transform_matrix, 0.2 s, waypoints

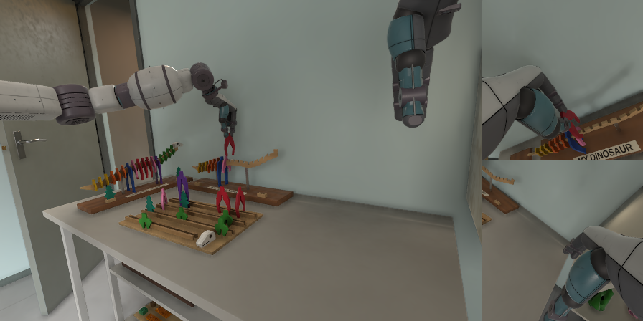R 518 -621 326, 0 0 -100, 100 0 0, 119, tips 21 -14 152, 30 130 154, 6 130 155. L 978 -9 261, 2 1 -100, -100 0 -2, 2, tips 21 -43 153, 25 -73 155, 9 -56 79. Base. Camera 91 -601 338, 84 51 -18, 51 -86 -6
right matrix: 0.000 1.000 0.000 0.518 1.000 0.000 -0.001 -0.621 -0.001 0.000 -1.000 0.326; gripper: 0.119; thumb: 0.021 -0.014 0.152; index: 0.030 0.130 0.154; middle: 0.006 0.130 0.155
left matrix: -0.002 -1.000 0.022 0.978 -1.000 0.002 0.007 -0.009 -0.007 -0.022 -1.000 0.261; gripper: 0.002; thumb: 0.021 -0.043 0.153; index: 0.025 -0.073 0.155; middle: 0.009 -0.056 0.079
base: 0.000 0.000 0.000

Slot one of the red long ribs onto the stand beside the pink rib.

right matrix: 0.001 1.000 0.001 0.518 1.000 -0.001 0.001 -0.620 0.001 0.001 -1.000 0.326
left matrix: -0.002 -0.999 0.040 0.980 -1.000 0.002 0.007 -0.007 -0.007 -0.040 -0.999 0.247; gripper: 0.000; thumb: 0.022 -0.050 0.150; index: 0.026 -0.064 0.152
